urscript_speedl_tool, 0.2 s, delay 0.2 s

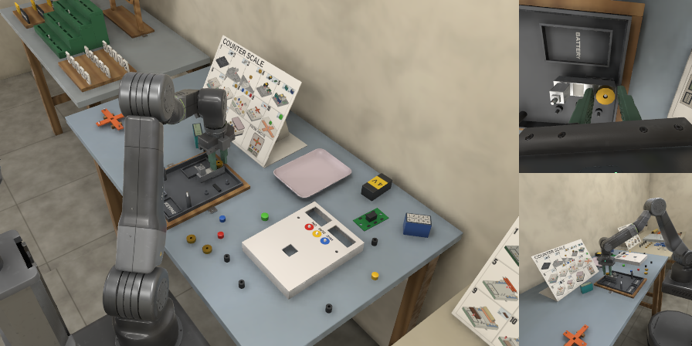R -141 1001 1212, 0 100 -1, 70 0 72, 34. Base. Camera 1050, -1 65 76, 100 1 0

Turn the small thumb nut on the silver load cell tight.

speedl(in_tool([0.000, 0.000, 0.000, -0.02, 0.03, -0.01]), a=5)
rq_move(255)
set_base([0.000, 0.000, 0.00])
